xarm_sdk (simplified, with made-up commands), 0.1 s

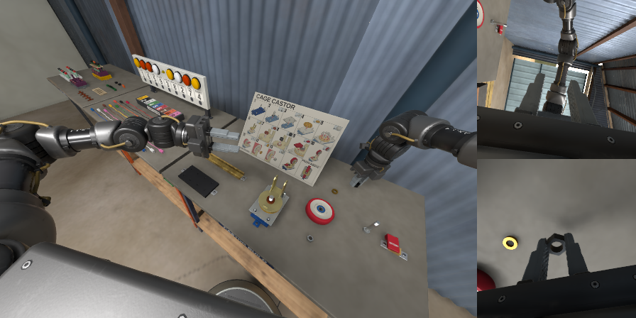R 627 -372 47, 0 -1 -100, 41 -91 1, 23. L 442 104 323, 0 -100 0, 0 0 100, 34. Base. Camera 129 19 597, 68 16 -72, 23 -97 0
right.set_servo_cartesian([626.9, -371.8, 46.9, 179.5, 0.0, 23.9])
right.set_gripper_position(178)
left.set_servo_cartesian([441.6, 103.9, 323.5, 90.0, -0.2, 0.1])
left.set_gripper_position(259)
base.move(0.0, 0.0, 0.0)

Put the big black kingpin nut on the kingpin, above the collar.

right.set_servo_cartesian([570.4, -367.0, 58.7, 180.0, -0.2, 33.9])
right.set_gripper_position(138)
left.set_servo_cartesian([441.2, 103.9, 323.7, 90.0, -0.2, 0.1])
